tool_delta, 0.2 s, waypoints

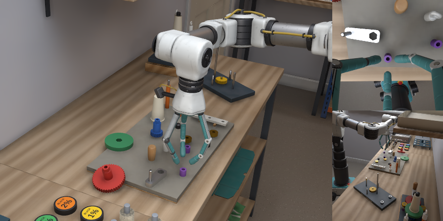R 85 674 997, 0 100 0, 82 0 57, 30, tips 0 -21 200, 19 11 200, -18 11 200. Base. Camera 746, 3 47 88, 100 -6 0

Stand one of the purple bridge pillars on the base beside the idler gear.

R500500502500500500499t500500500i500500500m500500500 B500500500
